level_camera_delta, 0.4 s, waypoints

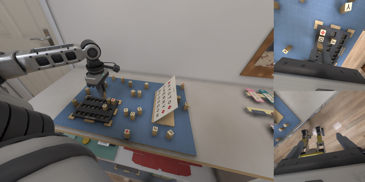R 286 168 11, 0 100 0, 80 0 -60, 110. L -167 344 393, 1 100 0, -21 0 -98, 17. Base. Head 37 40. Camera 432, 0 65 76, 100 0 0

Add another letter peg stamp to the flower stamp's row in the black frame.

R500500501 L500523499500500500483 B500500500
